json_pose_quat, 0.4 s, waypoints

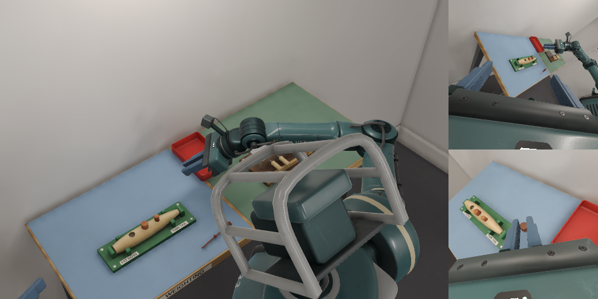R 545 -123 114, 53 58 -62, 74 -67 1, 14. L 389 376 247, 54 -76 -38, -63 -65 41, 110. Base. Camera -238 386 1087, 56 -45 -70, -63 -78 0
{"right": {"position": [0.545, -0.123, 0.114], "rotation": [0.174, -0.823, -0.366, -0.399], "gripper": 0.014}, "left": {"position": [0.389, 0.376, 0.247], "rotation": [0.363, 0.804, -0.203, 0.424], "gripper": 0.110}, "base": [0.000, 0.000, 0.000]}

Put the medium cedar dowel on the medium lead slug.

{"right": {"position": [0.515, 0.030, 0.107], "rotation": [0.251, -0.734, -0.520, -0.356], "gripper": 0.000}}
